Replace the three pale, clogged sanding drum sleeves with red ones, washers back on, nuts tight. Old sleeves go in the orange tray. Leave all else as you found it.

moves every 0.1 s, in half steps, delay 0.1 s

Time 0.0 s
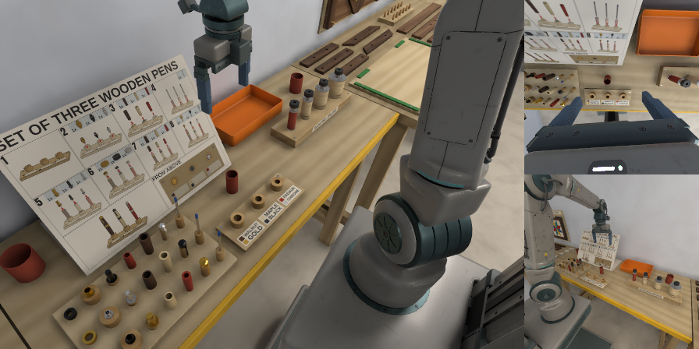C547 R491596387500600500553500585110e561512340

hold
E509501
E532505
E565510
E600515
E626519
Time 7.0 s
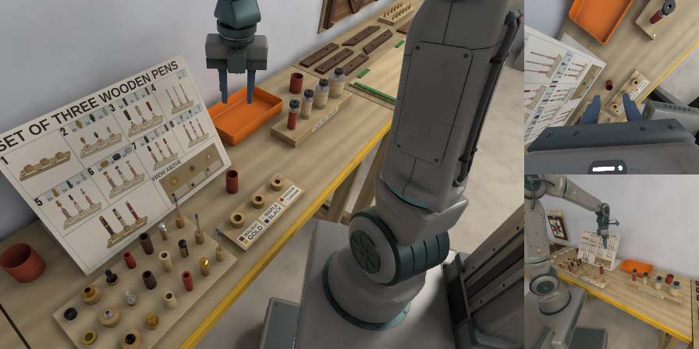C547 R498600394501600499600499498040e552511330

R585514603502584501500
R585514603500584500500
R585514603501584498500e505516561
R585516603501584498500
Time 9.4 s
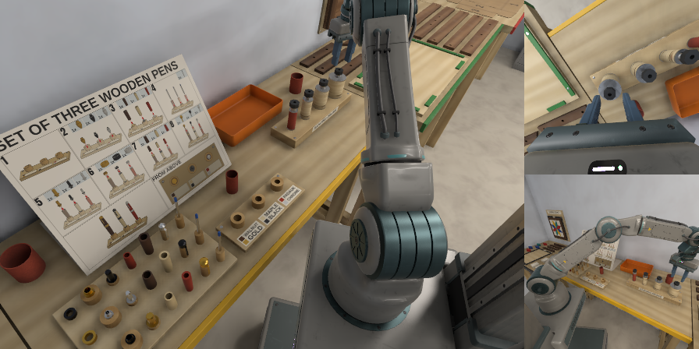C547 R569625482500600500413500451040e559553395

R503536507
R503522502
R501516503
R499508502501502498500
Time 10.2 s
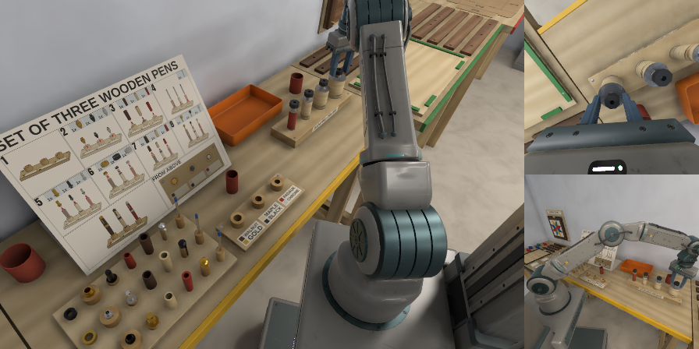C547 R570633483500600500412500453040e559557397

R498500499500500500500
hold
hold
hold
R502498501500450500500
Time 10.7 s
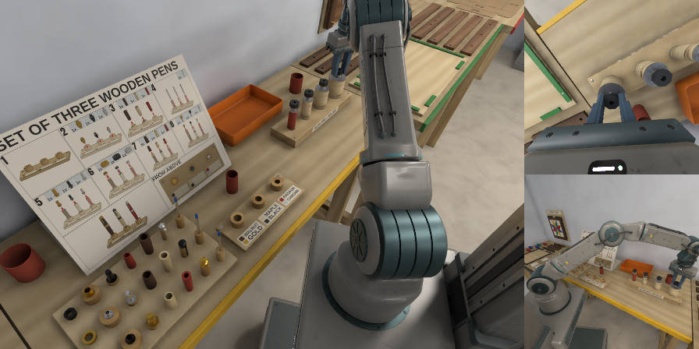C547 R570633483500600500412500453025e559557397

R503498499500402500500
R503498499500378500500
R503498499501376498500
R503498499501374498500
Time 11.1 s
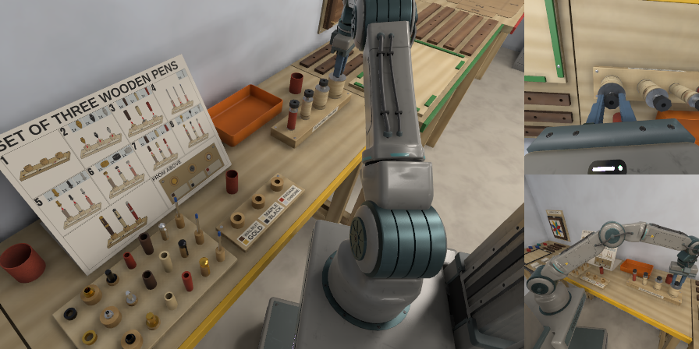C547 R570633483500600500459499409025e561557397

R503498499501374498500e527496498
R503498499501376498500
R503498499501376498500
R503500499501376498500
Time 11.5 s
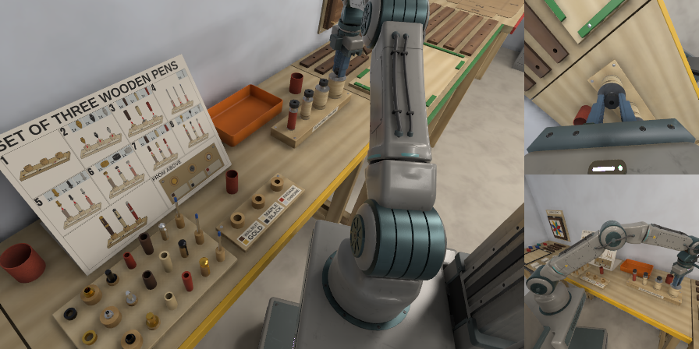C547 R570633483500600499545500411025e566557397

R503500499501374498500
R503500499501374498500
R503500499501376498500e528500496
R503500499501376498500
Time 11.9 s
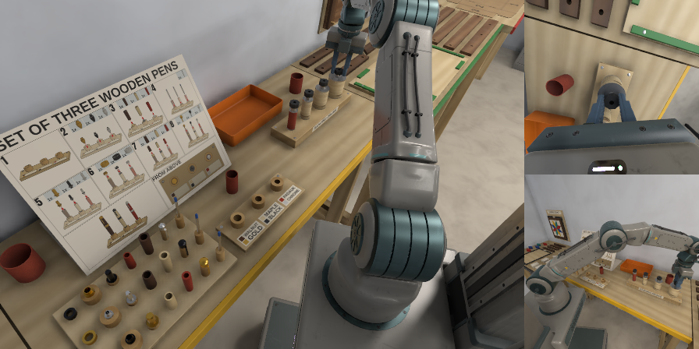C547 R570633483500600500598500479025e570557397

R503500499501376498500
R503500499501376498500
R503500499501376498500
R503500499501376498500
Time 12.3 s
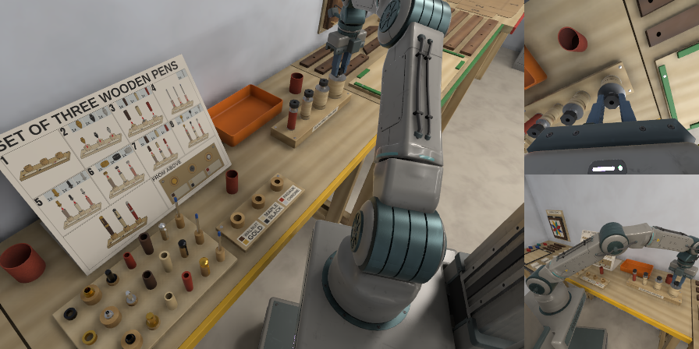C547 R570633483500600500578500562025e575558396

R503500499501376498500
R503500499501374498500
R503500499501374498500e529508499
R503500499501376498500
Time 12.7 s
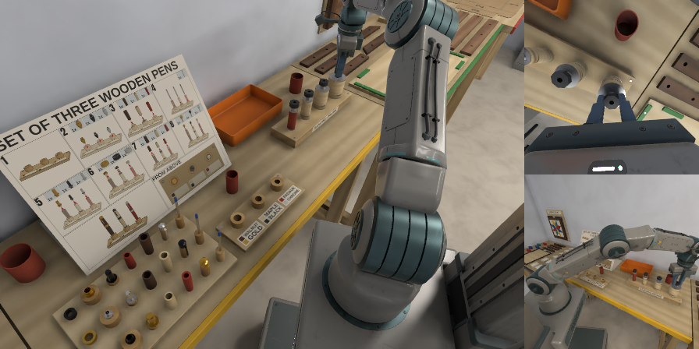C547 R570633483500600500501500600025e579559396

R503500499501376498500
R503500499501376498500
R503502499500376500500
R503502499500376500500
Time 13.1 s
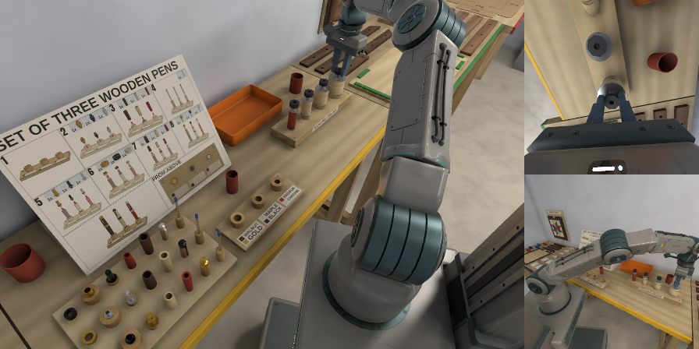C547 R570633483500600500423500564025e584561397

R503502499500382500500
R503502499500424500500
R503502499500470500510
R503502499500496500508
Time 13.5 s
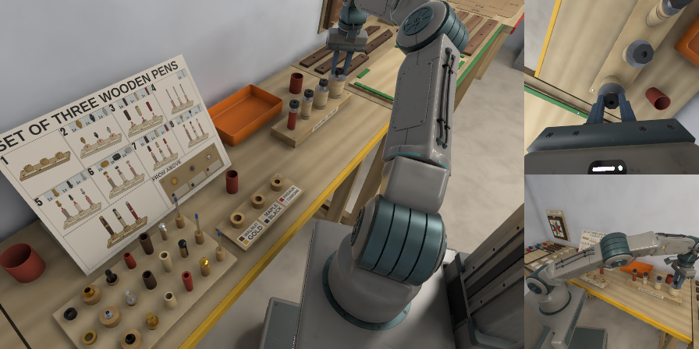C547 R570633483500600500400500503025e586563397

hold
R497500498
R496500500500508500500
R497500501500548500500
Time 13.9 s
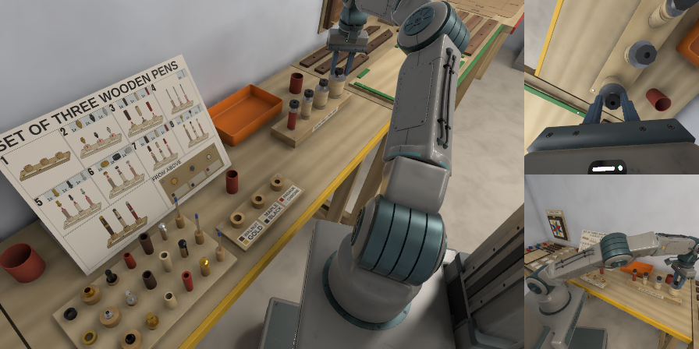C547 R570633483500600500400500503033e587563397

R500500500502594501500e494492499
R500498500502620501500
R500498500500626500500
R498498499500626500500
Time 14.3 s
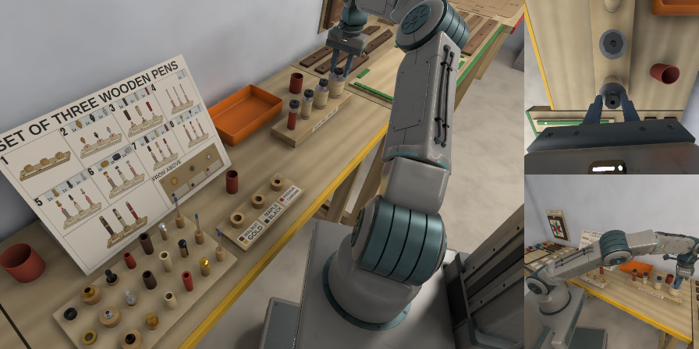C547 R570633483499600500423499564033e585562396

R498500499500626500500
R501498498500626500500
R500500500500626500500e483494501
R499500502500626500500
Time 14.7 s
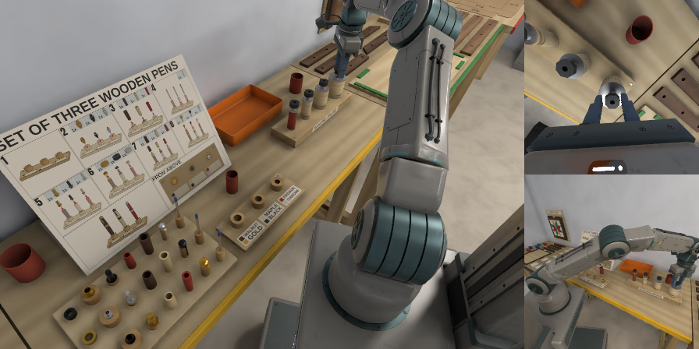C547 R570633483500600500502500600033e580559396

R502500501500626500500
R503498499500626500500
R501498498500626500500
R501498498502626501500
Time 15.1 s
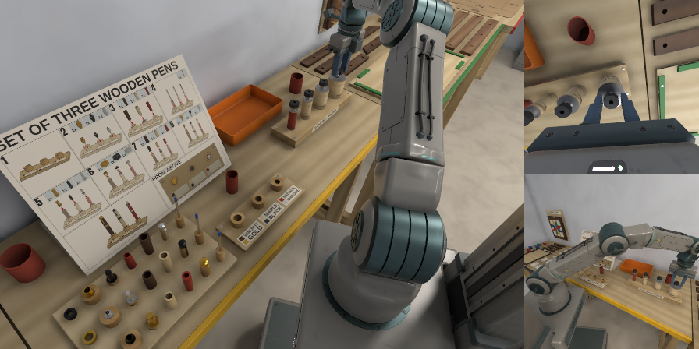C547 R570633483500600500580500560033e576558396

R498500499502626501500
R500500500500626500500e483500501
R500500500499626502500
R500500500501626503500
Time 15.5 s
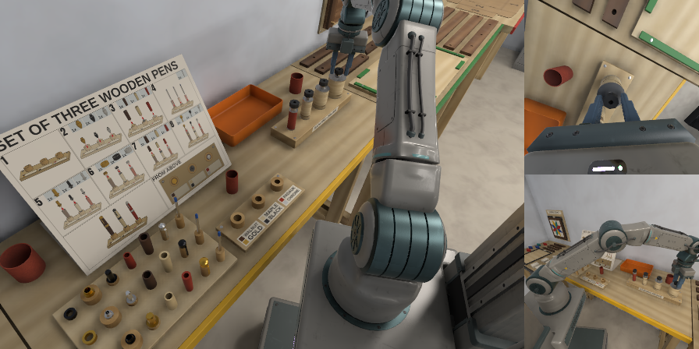C547 R570633483501600500597499475033e571556396

R500498500502626501500
R500498500500626500500
R500500500500626500500
R500500500500626500500
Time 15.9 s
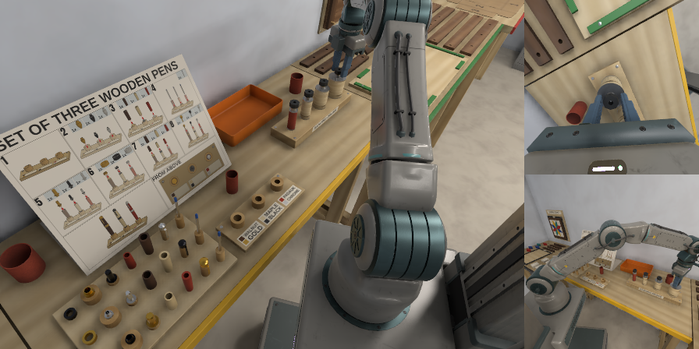C547 R570633483500600500541500409033e567556396

R498500499502624501500
R497500501501624503500e485502502
R497500501501626503500
R500500500500626500500
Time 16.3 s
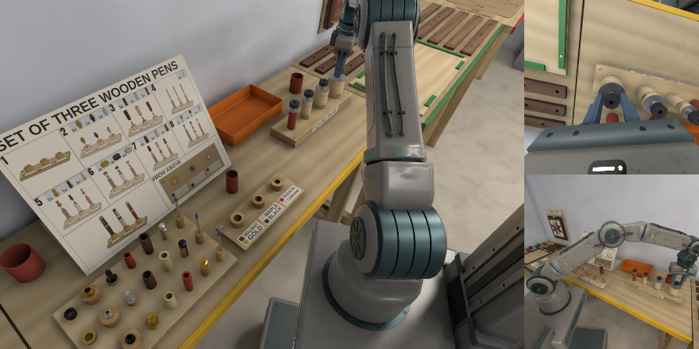C547 R570633483499600500455500411033e562556397

R498498499500626500500
R500498500500626500500
R502500501499618502500
R500500500500576500500
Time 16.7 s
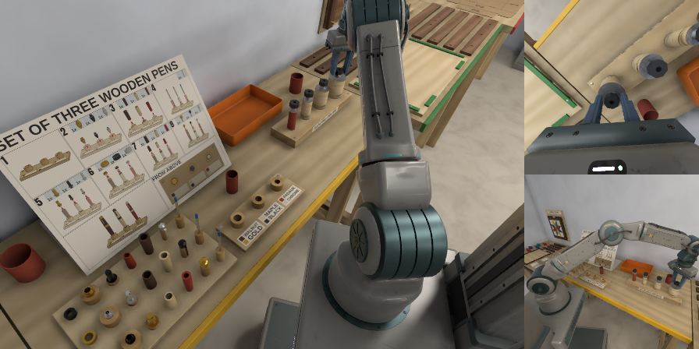C547 R570633483500600500402500480033e558557397

R500500500500530500467
hold
hold
hold
hold
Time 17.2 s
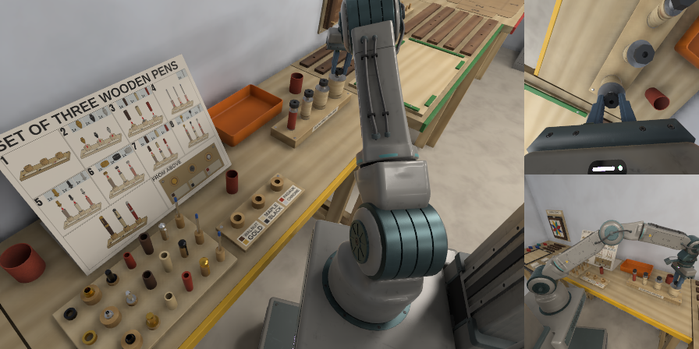C547 R570633483500600500400500503025e556558397

hold
R501500498500450500500
R501500498500400500500
R503500499500376500500e528492496
R503500499501376498500
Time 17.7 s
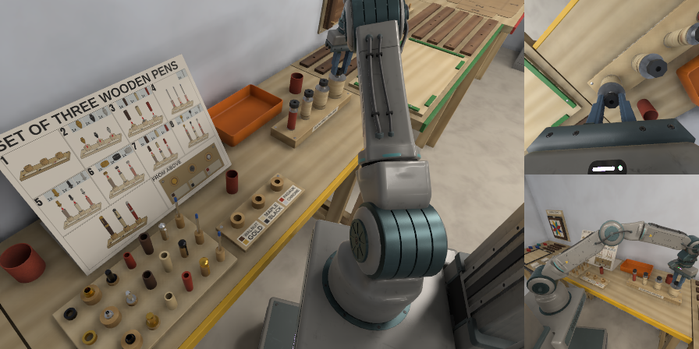C547 R570633483500600500409499459025e557557397

R503502499501374498500
R503502499501374498500
R503502499501374498500
R503502499501374498500
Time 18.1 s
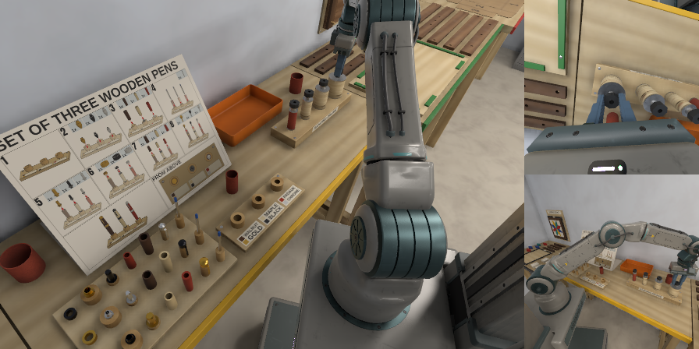C547 R570633483499600499475499403025e562557397

R503502499501374498500e525498497
R503502499501374498500
R503502499501374498500
R503502499501374498500
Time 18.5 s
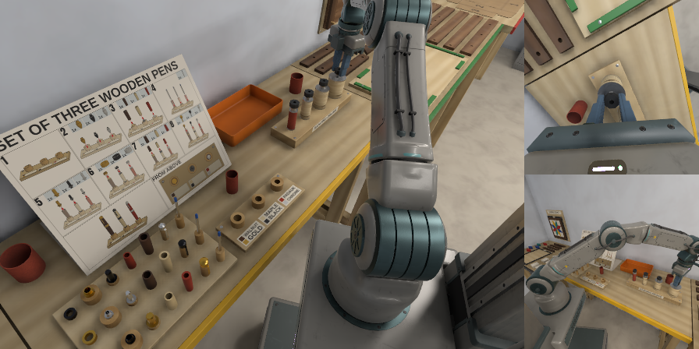C547 R570632483500600499560500420025e567557397

R503502499501374498500
R503502499501374498500
R503502499501374498500e528502496
R503502499501374498500
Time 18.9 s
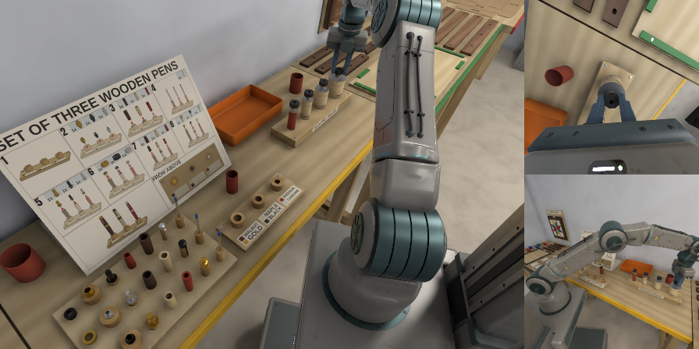C547 R570632483500600499600500497025e571557396

R503502499501374498500
R503502499501374498500
R503502499500374500500
R501502498500374500500
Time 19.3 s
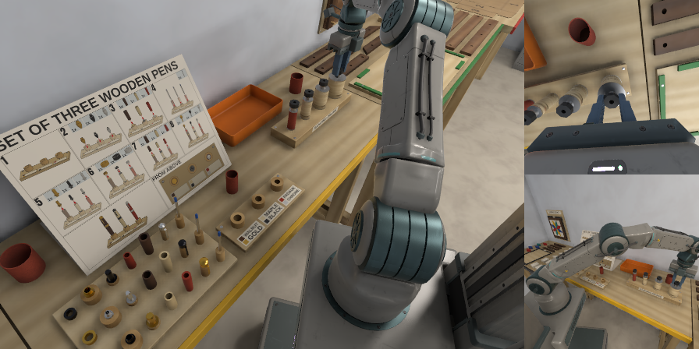C547 R570632483500600500565500576025e576558396

R501504498501374498500
R501504498501374498500
R501504498500374500500e528510500
R501504498500374500500
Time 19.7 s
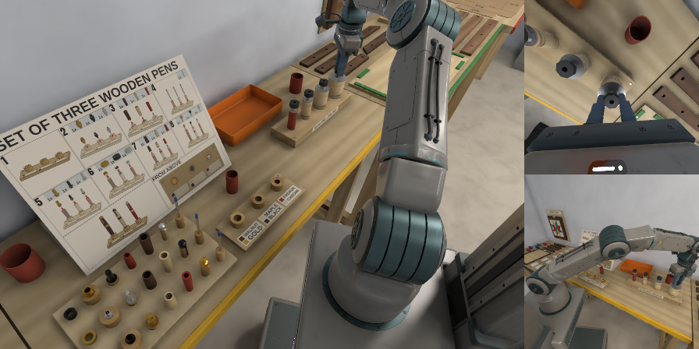C547 R570632483500600500481500598025e580559396

R501504498500374500500
R501504498500374500500
R501504498500374500500
R501504498500382500500
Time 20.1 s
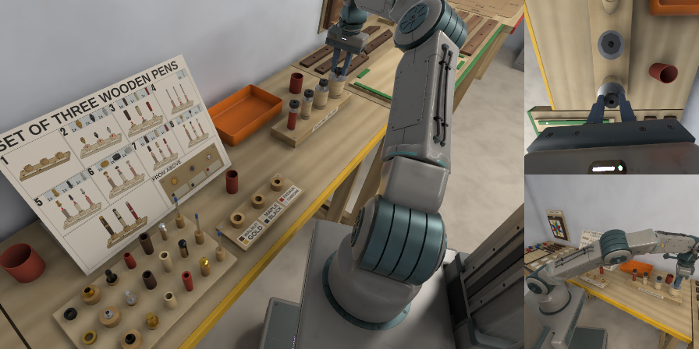C547 R570632483500600500411500546025e584561396

R501504498500424500500
R501504498500468500510
R501504498500494500508
R501502498500508500500
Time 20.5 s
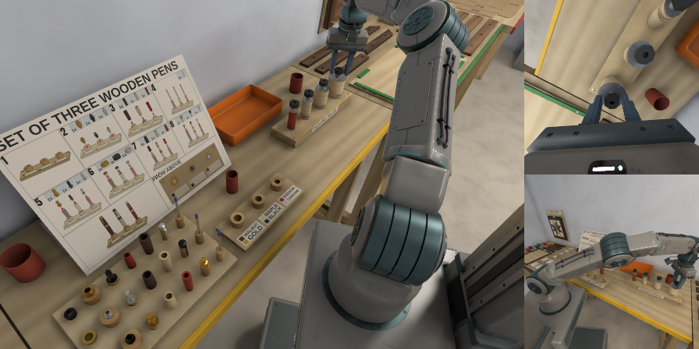C547 R570632483500600500400500502035e586563397

R498500499500550500500e498498499
R498500499500596500500
R500500500500622500500
R500498500500626500500
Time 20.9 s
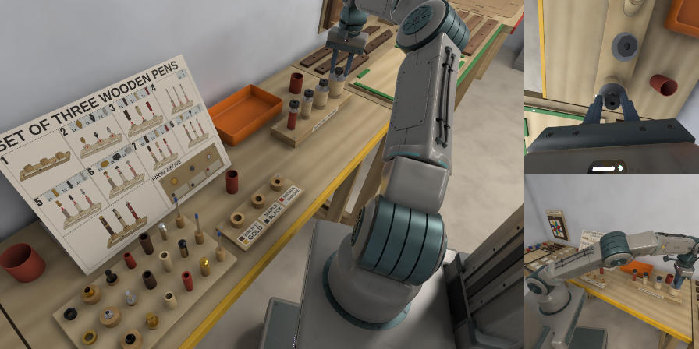C547 R570633483500600500411500546033e586562397

R498498499500626500500
R500498500500626500500
R500498500500626500500e484492500
R500500500500626500500
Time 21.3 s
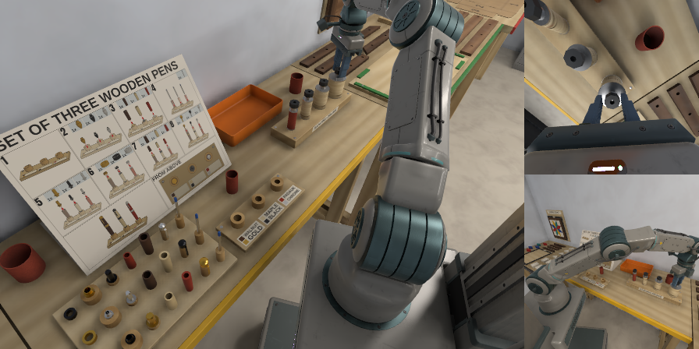C547 R570632483500600500480500598033e581559396

R500500500500626500500
R500500500500626500500
R500498500500626500500
R500500500500626500500
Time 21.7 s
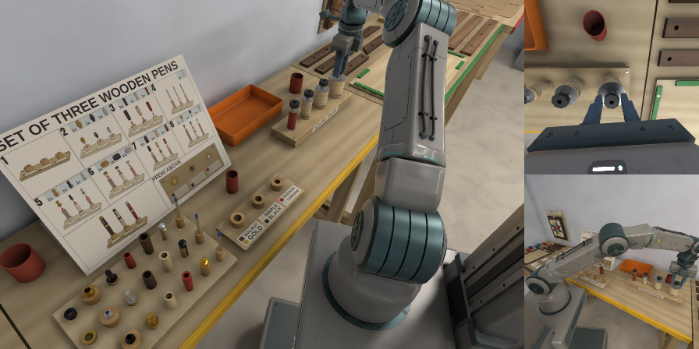C547 R570633483500600500564500576033e577558396

R500500500500626500500
R500500500500626500500e484498500
R503498499500626500500
R501498498502624501500
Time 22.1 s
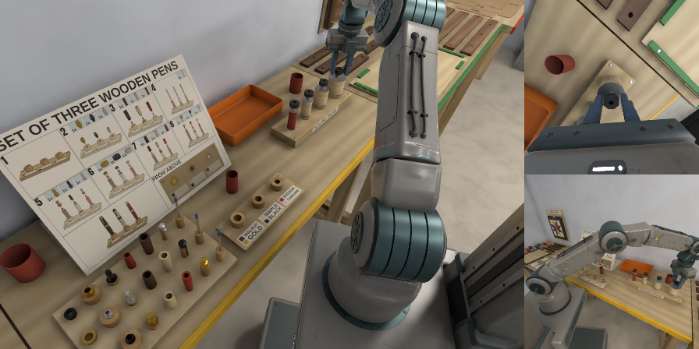C547 R570633483500600500600500497033e573557396

R500498500502624501500
R497500501500626500500
R500502500499626502500
R500500500501626503500
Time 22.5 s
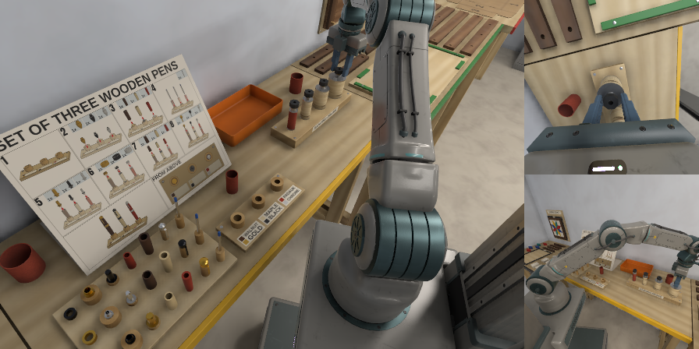C547 R570633483500600500560499420033e568556396

R501498498502626501500
R500498500500626500500e483502501
R497500501500626500500
R500500500500626500500
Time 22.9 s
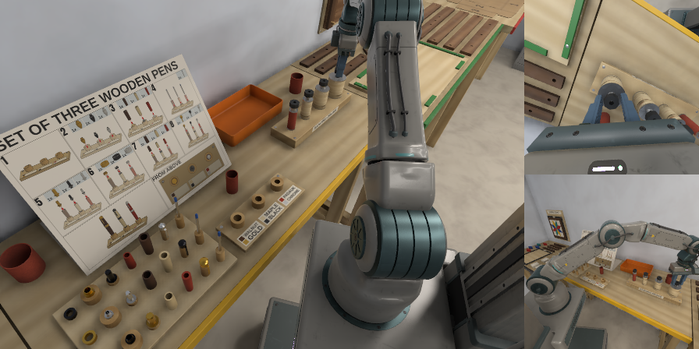C547 R570632483500600500475500403033e564556397

R500500500500626500500
R497500501501624503500
R500500500501626503500
R498498499500618500500
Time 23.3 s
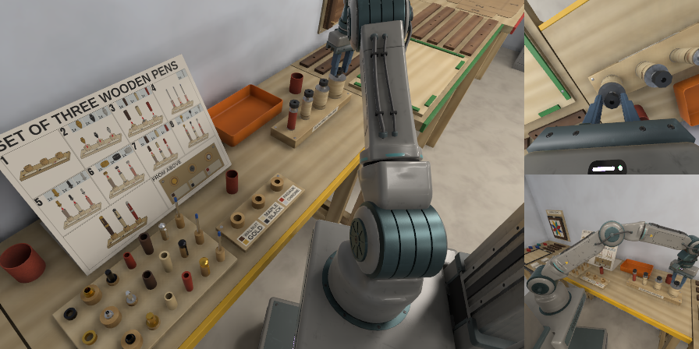C547 R570633483499600500409499459033e559557397

R498500499500576500500
R500500500500530500467
R503500499
hold
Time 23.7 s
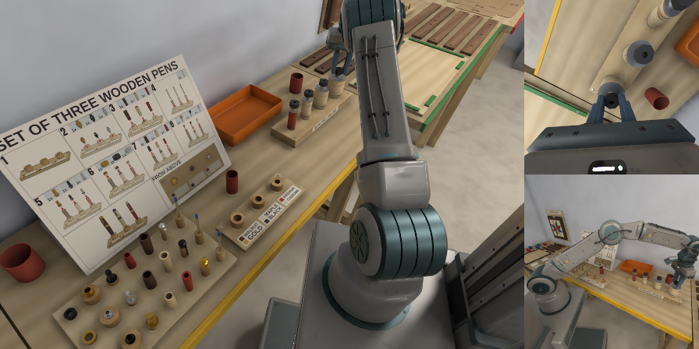C547 R570632483499600500400499503025e556558397

hold
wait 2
R503500499500450500500
R503500499501400498500
R503500499499376497500e527494498
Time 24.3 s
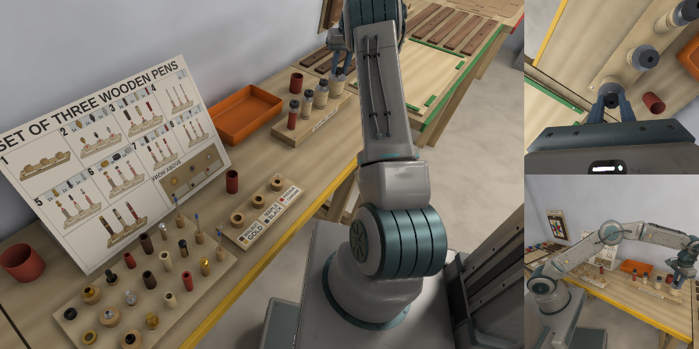C547 R570632483499600500402499480025e557558397

R503500499499374497500
R503500499501374498500
R503500499501374498500
R503500499501374498500
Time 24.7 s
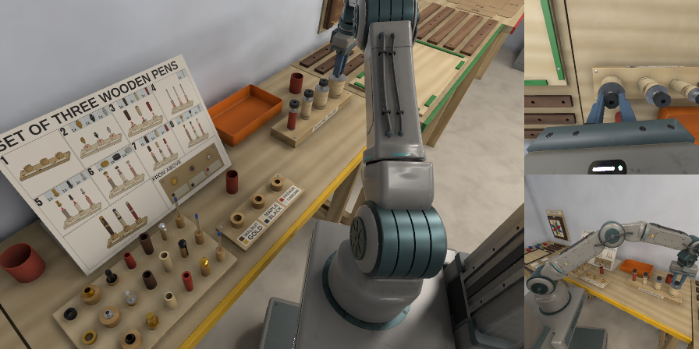C547 R570632483499600500454499411025e562557397

R503500499501374498500
R503500499501374498500
R503500499501374498500
R503500499501374498500
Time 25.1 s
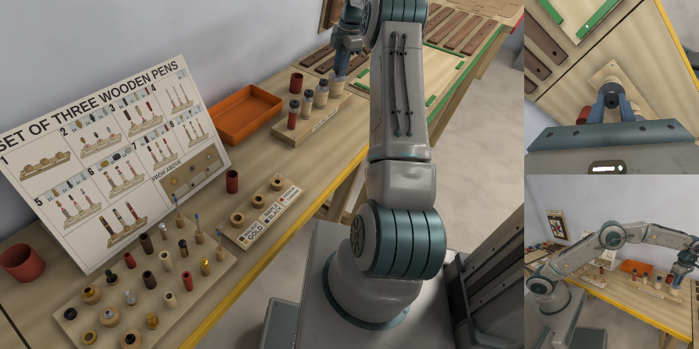C547 R570632483499600499541500409025e566557397

R503500499501374498500e527498498
R503500499501374498500
R503502499501374498500
R503502499501376498500
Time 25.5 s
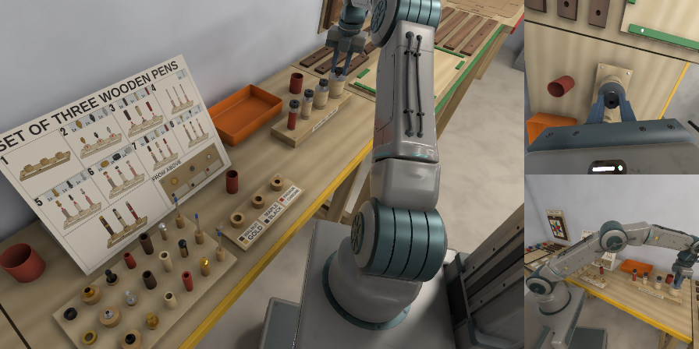C547 R570632483500600499597500475025e571557397

R503502499501376498500
R503502499501374498500
R503502499503374499500
R503502499501374498500e528506496
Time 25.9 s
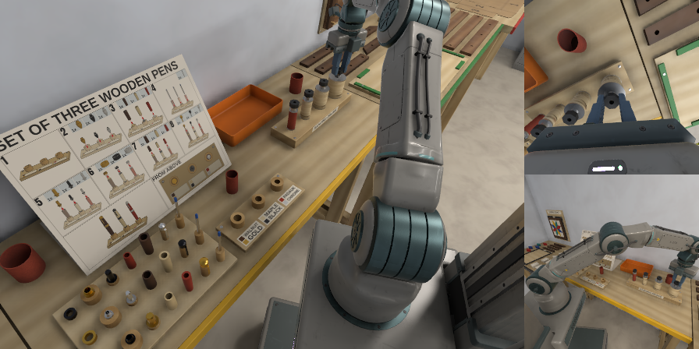C547 R570632483500600499580500560025e575557396

R503502499501374498500
R503502499500374500500
R503502499501374498500
R503502499501374498500
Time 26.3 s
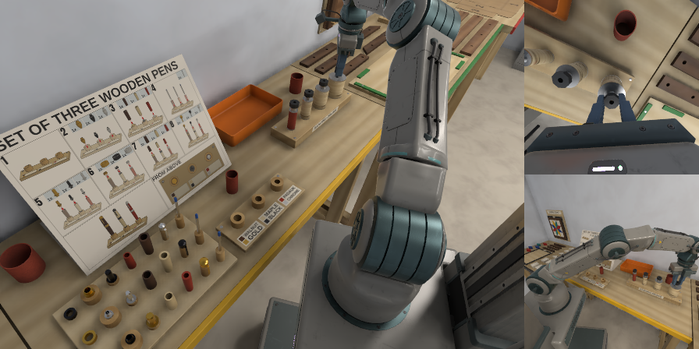C547 R570632483500600500503500600025e580559396

R503502499500374500500
R503502499501374498500
R503502499501374498500
R503502499500374500500e523514500
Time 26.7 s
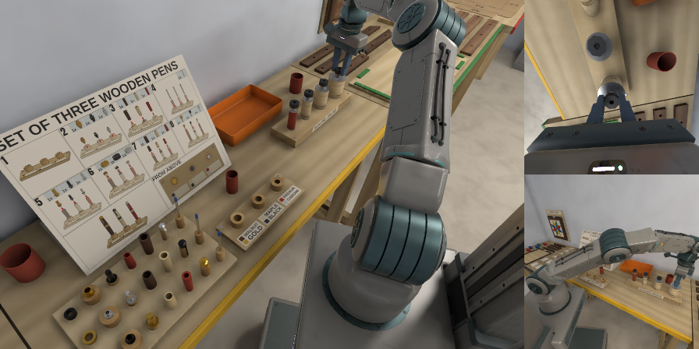C547 R570632483500600500424500565025e583561396

R503502499500382500500
R503504499500424500500
R503504499500470500510
R503504499500496500508
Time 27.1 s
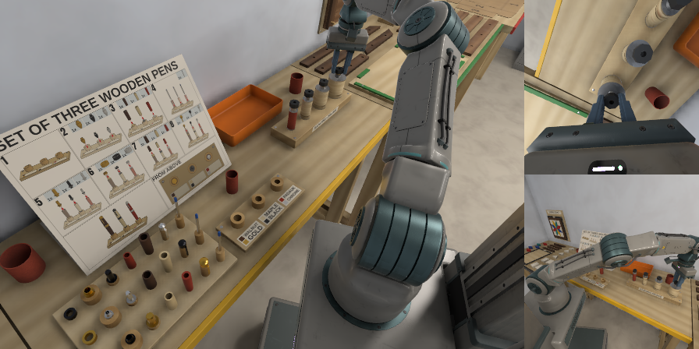C547 R570632483499600500400499503026e587563397

R501502498
R497500498500500500500
R497498498500508500500
R497500501500550500500
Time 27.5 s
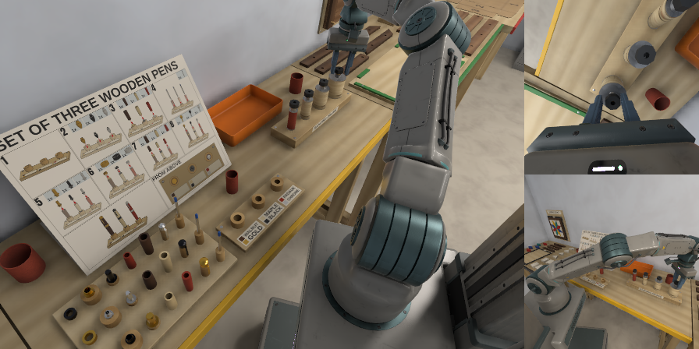C547 R570632483499600500400499503033e587563397

R500500500500596500500
R500498500500620500500
R498498499500624500500e485490498
R500500500500626500500
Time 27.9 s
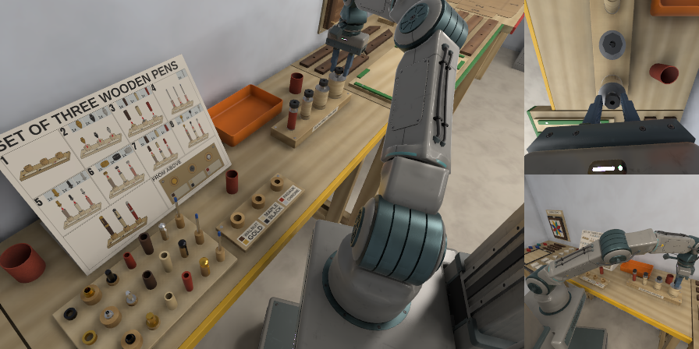C547 R570632483500600500423500564033e584561396

R500500500500626500500
R499498502500626500500
R500500500500626500500
R500500500500626500500
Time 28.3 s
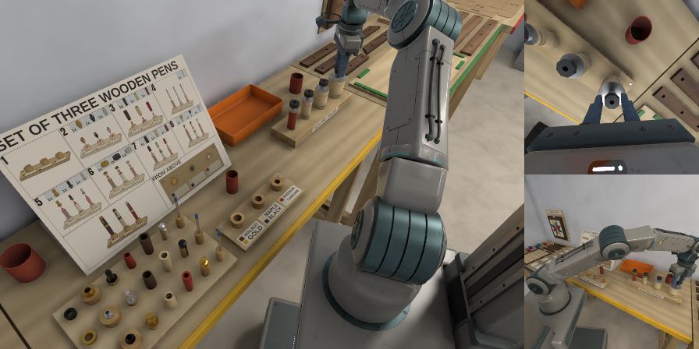C547 R570632483500600500502500600033e581559396

R501498498500626500500e484492500
R501498498500626500500
R502500501500626500500
R500500500500626500500
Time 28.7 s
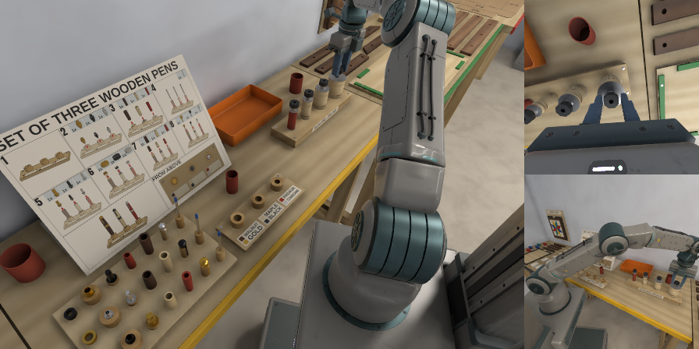C547 R570632483500600500580500560033e577557396

R500500500502626501500
R501498498502626501500
R500498500500626500500
R498500499499626502500e483500501
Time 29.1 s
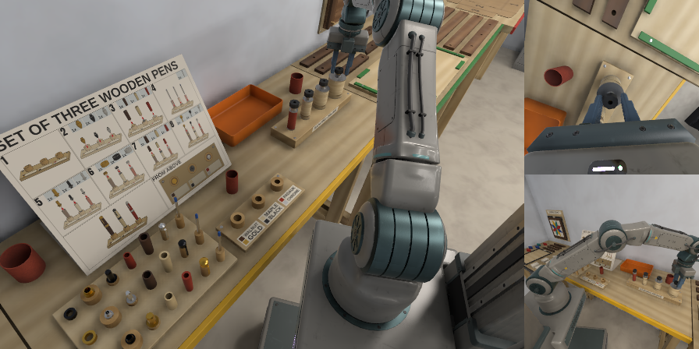C547 R570632483500600500597500475033e571556396

R498502499499626502500
R500500500502626501500
R499498502500624500500
R500498500500624500500
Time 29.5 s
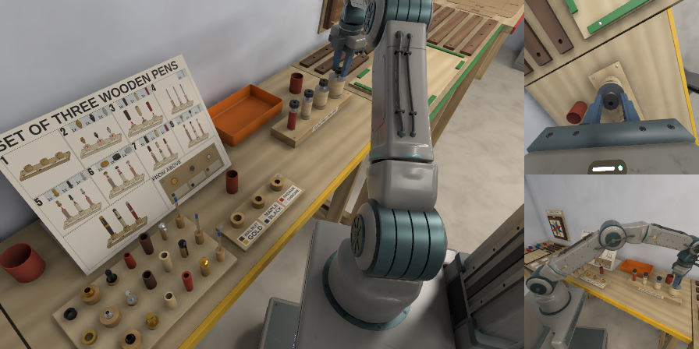C547 R570632483500600500541500409033e567556396

R500500500500626500500
R498500499502626501500
R497500501502626501500e484500500
R500498500500626500500
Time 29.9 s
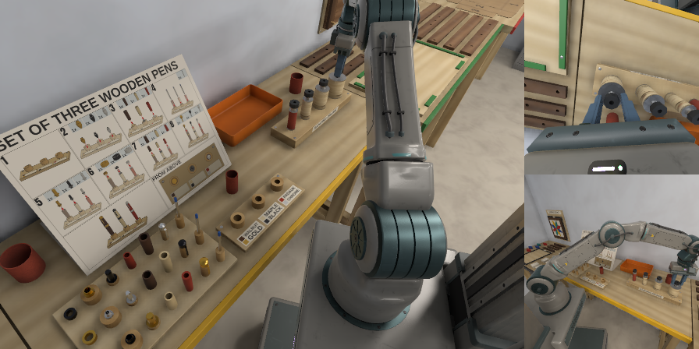C547 R570632483500600500454500411033e562556397

R500500500499626502500
R498500499501626503500
R500500500502618501500
R501498498500576500500
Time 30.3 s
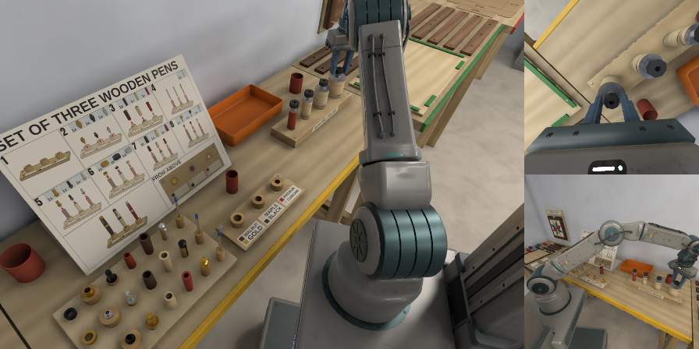C547 R570632483499600500402499480033e558557397

R500500500498530499467
hold
hold
hold
